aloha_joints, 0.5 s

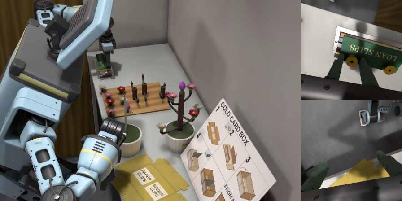R joints 92 74 -57 144 100 -103 70, 289 -296 79, -20 0 -98, 0 100 0, 110. L joints 109 111 -81 133 91 -84 35, 284 483 69, 1 0 -100, -22 98 0, 36. Torso joints 328. Base. Camera 390 -1347 1183, 5 80 -60, 100 -6 0
[1.911, 1.937, -1.411, 2.327, 1.592, -1.474, 0.615, 0.32, 1.611, 1.290, -0.989, 2.508, 1.738, -1.800, 1.214, 1.00, 0.328, 0.000, 0.000, 0.000]

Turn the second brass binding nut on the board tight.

[1.892, 1.938, -1.401, 2.330, 1.589, -1.464, 1.667, 0.32, 1.608, 1.291, -0.991, 2.507, 1.735, -1.798, 1.212, 1.00, 0.329, 0.000, 0.000, 0.000]
